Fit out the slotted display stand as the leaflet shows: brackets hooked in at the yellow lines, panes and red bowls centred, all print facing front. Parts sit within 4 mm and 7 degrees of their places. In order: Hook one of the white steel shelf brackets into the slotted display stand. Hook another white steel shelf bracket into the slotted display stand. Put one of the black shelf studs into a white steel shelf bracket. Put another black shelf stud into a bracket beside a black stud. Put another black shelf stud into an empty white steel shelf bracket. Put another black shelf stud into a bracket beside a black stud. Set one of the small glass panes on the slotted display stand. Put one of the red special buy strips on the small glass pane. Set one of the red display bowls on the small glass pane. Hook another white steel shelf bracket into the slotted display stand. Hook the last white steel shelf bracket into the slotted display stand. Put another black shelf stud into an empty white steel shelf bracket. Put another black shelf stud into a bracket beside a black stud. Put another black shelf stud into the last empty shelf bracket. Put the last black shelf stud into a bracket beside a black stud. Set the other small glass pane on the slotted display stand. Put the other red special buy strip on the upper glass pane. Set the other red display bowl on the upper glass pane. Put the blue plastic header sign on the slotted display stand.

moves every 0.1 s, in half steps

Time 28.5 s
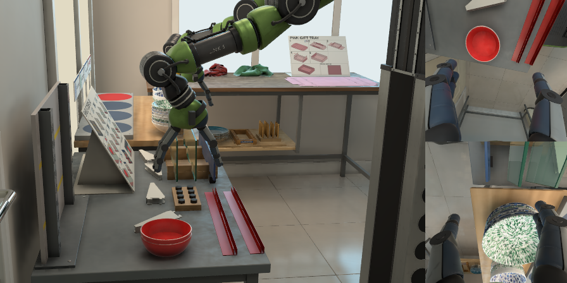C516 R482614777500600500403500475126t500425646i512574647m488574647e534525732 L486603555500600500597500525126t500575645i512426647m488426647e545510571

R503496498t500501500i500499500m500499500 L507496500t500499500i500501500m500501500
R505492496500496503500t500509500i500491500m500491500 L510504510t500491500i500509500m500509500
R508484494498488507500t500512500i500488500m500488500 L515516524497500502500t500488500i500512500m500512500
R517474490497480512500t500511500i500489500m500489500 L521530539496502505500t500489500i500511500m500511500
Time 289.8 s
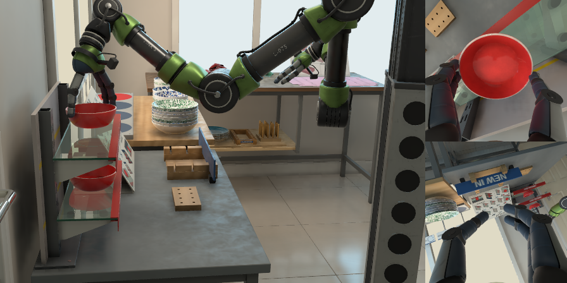C516 R563584747426554459529471409026t500478646i512521646m488521646e600600685 L423578586501600500447500415120t500568647i512431648m488431648e506566589

L494524502
L502512499
hold
hold
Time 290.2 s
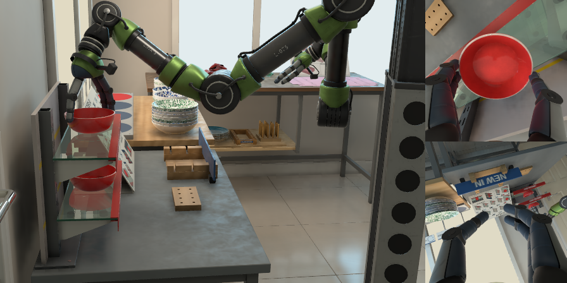C516 R563584747426554459529471409026t500478646i512521646m488521646e600600685 L422580586500600500447500415120t500568647i512431648m488431648e506566589

L503504498
L502510496
L502514496
L503512498
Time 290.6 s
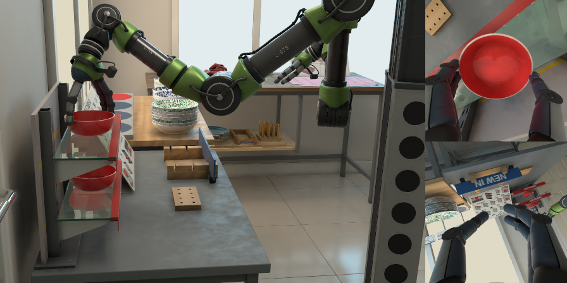C516 R563584747426554459529471409026t500478646i512521646m488521646e600600685 L422582586500600500447500415120t500568647i512431648m488431648e507567589

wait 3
L502502499t500482504i500516504
Lt500486503i500513503m500512503
Lt500494502i500506502m500506502
Lt500502500i500499500m500498500
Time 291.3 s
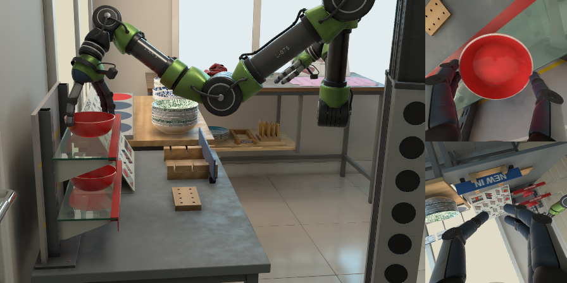C516 R563584747426554459529471409026t500478646i512521646m488521646e600600685 L422583586500600500447499415121t500569647i512431648m488431648e507568589

Lt500505499i500495499m500495499
Lt500505499
Lm500497499
hold
hold
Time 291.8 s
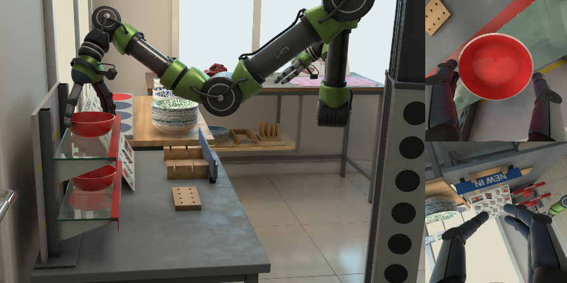C516 R563584747426554459529471409026t500478646i512521646m488521646e600600685 L422583586500600500447500415126t500575646i512426647m488426647e507568589

L503478500t500496500i500504500m500504500
L505458504t500488500i500512500m500512500
L511450519501504502500
L522456536504506502500t500490499i500510499m500510499
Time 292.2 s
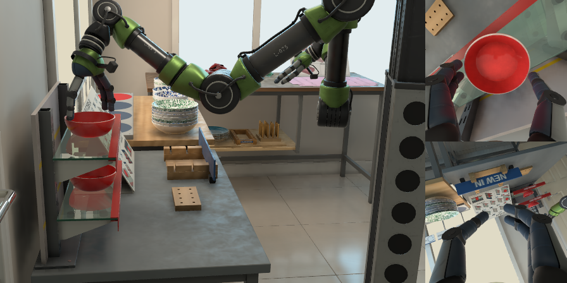C516 R563584747426554459529471409026t500478646i512521646m488521646e600600685 L423578587500600500446500416111t500565646i512437647m488437647e506566589

L534468562505510504500t500490499i500510499m500510499
L544478580506514505500t500489500i500511500m500511500
L550490592506516505500t500488500i500512500m500512500
L553498595506516505500t500488500i500512500m500512500
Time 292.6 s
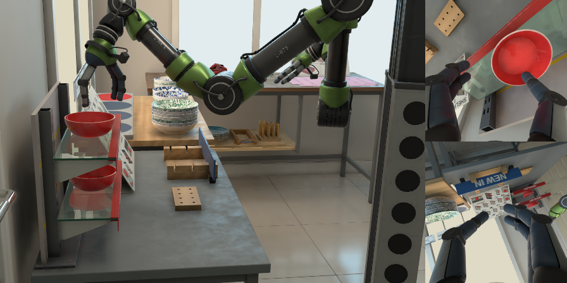C516 R563584747426554459529471409026t500478646i512521646m488521646e600600685 L428574598497600503441501419090t500554645i512447647m488447647e509569595

L553504595506516505500t500488500i500512500m500512500
L554512594508516504500t500488500i500512500m500512500
L552520591509516506500t500488500i500512500m500512500
L554528590511518504500t500488500i500512500m500512500
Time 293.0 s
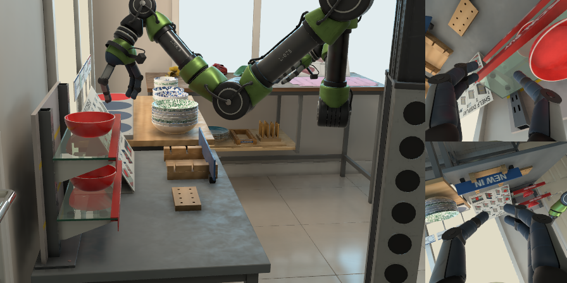C516 R563584747426554459529471409026t500478646i512521646m488521646e600600685 L438576617494599508432502426057t500538646i512463647m488463647e517573601

L554534587511518504500t500488500i500512500m500512500
L556536586511518502500t500488500i500512500m500512500
L555540584511516502500t500488500i500512500m500512500
L555540584511516504500t500497499i500503499m500503499
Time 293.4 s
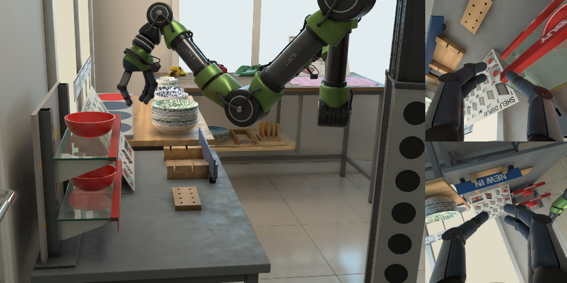C516 R563584747426554459529471409026t500478646i512521646m488521646e600600685 L447582633493599515425505434029t500523646i512478647m488477647e525579605

L552542584511518504500t500491497i500508498m500508498
L553542582511518504500t500498500i500502500m500502500
L553542582511518502500t500491498i500507499m500507499
L555540584512518503500t500500501i500501501m500501501
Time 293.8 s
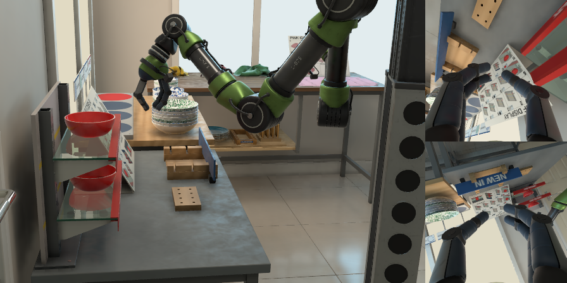C516 R563584747426554459529471409026t500478646i512521646m488521646e600600685 L457590649492597521418506443017t500517644i512483646m488483646e534584607

L553540585512518503500t500497499i500503499m500503499
L553542585512518503500t500503502i500499501m500499501
L553542582512518503500
L553542582512518503500
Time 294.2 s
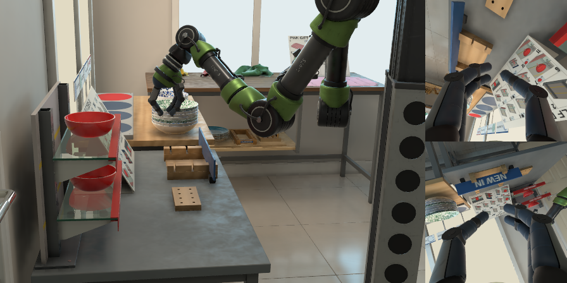C516 R563584747426554459529471409026t500478646i512521646m488521646e600600685 L466597664493596529412508453017t500517645i512484646m488484646e541587608

L553540582512520503500t500501500
L555540584511520504500
L555540584512520503500
L555540584512518503500
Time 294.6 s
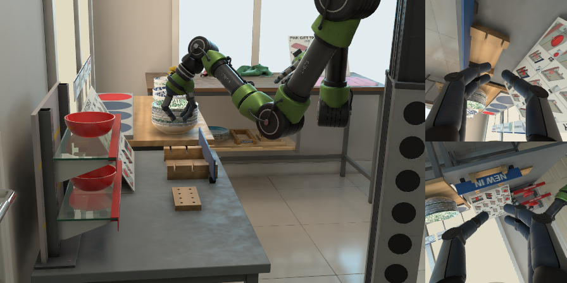C516 R563584747426554459529471409026t500478646i512521646m488521646e600600685 L474604678495594535408509463018t500518645i512483647m488483647e547589609

L553540582512518503500
L555542581512518503500
L557542580512520503500
L558542582512520503500
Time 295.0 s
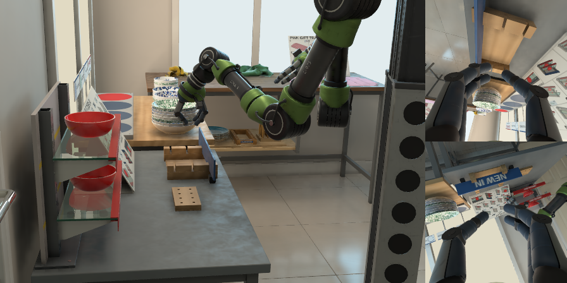C516 R563584747426554459529471409026t500478646i512521646m488521646e600600685 L484612695498591542403509476018t500518645i512483647m488483647e552590611

L557542580514518505500
L554544577512518503500
L547550567511516504500
L539552553510512503500
